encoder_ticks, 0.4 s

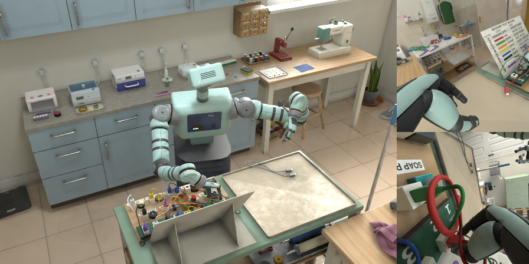R joints 63 16 -10 79 95 -102 -45, 617 -25 67, 47 20 -86, -27 96 7, 4, tips 11 28 104, 13 52 105, 6 38 53. L joints 27 76 31 118 131 -109 82, 428 334 243, 0 -51 -86, -100 0 0, 16, tips 13 -19 105, 12 -59 105, 5 -36 62. Torso joints 184. Base. Camera 1916 -290 1320, -83 12 -55, 16 99 -2
2769,2236,1932,2951,3124,884,1533,4,11,28,104,13,52,105,6,38,53,2353,2908,2397,3389,3543,810,2978,16,13,-19,105,12,-59,105,5,-36,62,184,0,0,2048

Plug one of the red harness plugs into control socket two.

2772,2229,1931,2930,3113,892,1516,0,17,59,88,20,19,87,6,38,53,2356,2909,2393,3385,3543,810,2976,16,13,-19,105,12,-59,106,5,-37,62,183,0,0,2048
